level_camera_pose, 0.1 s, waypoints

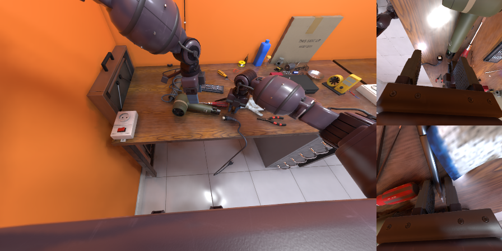R 239 496 455, 0 100 -1, 92 0 -40, 21. L 29 354 400, 20 98 -5, 21 0 98, 60. Camera 511, 0 82 57, 100 0 0
R560624364500600499592500460021 L507588350520598495521500598060

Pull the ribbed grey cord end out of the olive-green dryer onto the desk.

R560614363500600499592500460021 L507589350520598495521500598060
